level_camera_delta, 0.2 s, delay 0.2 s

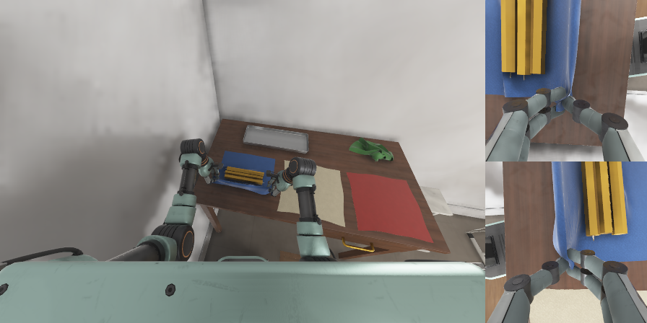R 132 696 329, -32 94 10, 21 -3 98, 0, tips 0 -5 144, 12 8 146, -12 7 146. L -137 695 383, 20 98 -1, -20 3 -98, 0, tips 0 4 143, 12 -8 145, -12 -8 145. Base. Head 0 55. Camera 1558, 0 82 57, 100 0 0

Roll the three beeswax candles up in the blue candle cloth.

R497513482503501503501t500503498i500496498m500496499 L496513483502499499500t500498499i500502499m500503499 B500500500 E500500
